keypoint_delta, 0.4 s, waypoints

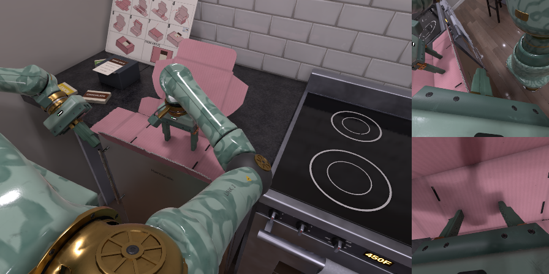R -60 533 546, 0 100 1, -90 0 44, 80. L -287 489 490, 68 60 -42, -73 57 -37, 0. Base. Camera 548, 2 68 73, 100 -3 0

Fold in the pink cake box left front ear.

R502510500503500496495501500 L475531513532450488527468516 B500500500
